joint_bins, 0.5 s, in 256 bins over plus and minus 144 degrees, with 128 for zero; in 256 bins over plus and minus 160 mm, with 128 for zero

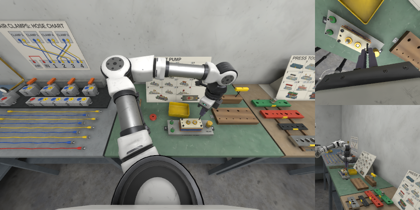R joints -28 108 84 120 71 86 -136, 575 -233 132, 0 0 -100, 69 -72 0, 8. Torso joints 623. Base. Head 0 49. Camera 248 0 561, 66 0 -75, 0 -100 0

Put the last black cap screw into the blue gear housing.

129 126 132 129 132 125 127 0 128 128 128 128 128 128
